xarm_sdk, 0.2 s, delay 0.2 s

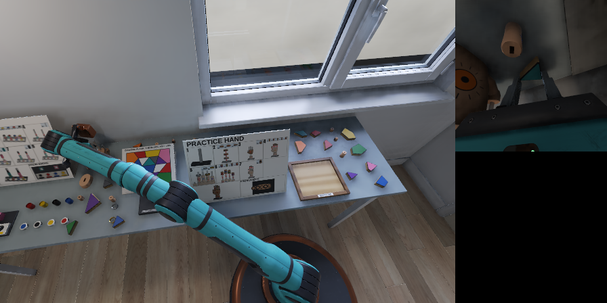R 977 609 25, 36 -24 -90, 55 84 0, 42. Camera 140 298 898, 51 -26 -82, -45 -89 1
arm.set_servo_cartesian([977.4, 608.8, 25.2, -179.8, 26.0, 146.7])
arm.set_gripper_position(327)

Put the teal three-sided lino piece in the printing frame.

arm.set_servo_cartesian([973.7, 614.1, 44.3, -179.7, 25.9, 154.4])
arm.set_gripper_position(310)
